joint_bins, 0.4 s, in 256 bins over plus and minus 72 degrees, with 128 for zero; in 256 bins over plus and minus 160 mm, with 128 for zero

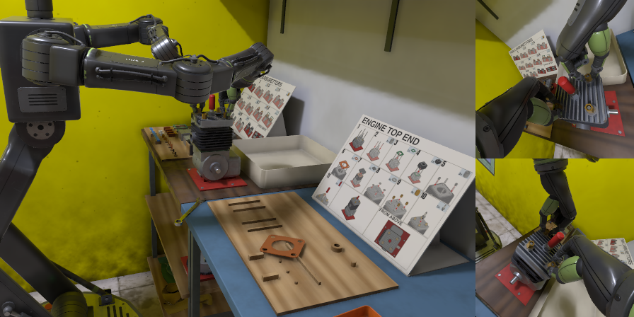R joints 83 19 -74 60 116 -83 -66, 532 -32 240, -7 6 -100, -27 96 7, 0, tips 16 36 124, 16 59 125, 7 44 63, -10 41 57, -22 41 51. L joints 97 17 -97 113 59 -105 124, 459 40 239, 8 -1 -100, -86 -51 -6, 1, tips 15 -36 124, 16 -59 125, 7 -44 64, -10 -41 57, -21 -41 51. Torso joints 470. Base. Camera 112 -1225 559, 34 87 -35, 94 -35 4

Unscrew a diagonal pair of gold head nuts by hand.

130 117 128 109 130 111 104 1 128 128 128 128 128 128 128 128 128 128 129 127 128 128 128 134 119 121 118 142 124 149 0 128 128 128 128 127 129 128 127 128 128 126 127 128 128 128 130 128 128 128
